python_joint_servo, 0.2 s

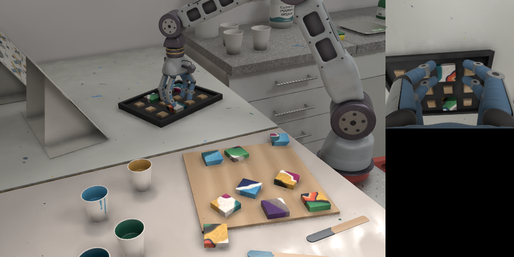R joints 37 22 93 0 65 -59, 763 -330 958, 1 0 -100, 92 38 1, 51, tips 18 -34 146, 18 33 146, -18 34 146, -18 -34 146. Torso joints 269. Camera 1116 844 1484, -29 -84 -47, -94 34 -5
arm.servo_j([0.640, 0.379, 1.619, 0.005, 1.137, -1.034])
arm.gripper.move(0.051)
arm.move_thumb(0.018, -0.034, 0.146)
arm.move_index(0.018, 0.033, 0.146)
arm.move_middle(-0.018, 0.034, 0.146)
arm.move_ring(-0.018, -0.034, 0.146)
torso.move(0.269)

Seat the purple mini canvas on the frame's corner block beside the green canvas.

arm.servo_j([0.544, 0.283, 1.728, 0.003, 1.124, -0.868])
arm.gripper.move(0.052)
arm.move_index(0.018, 0.034, 0.146)
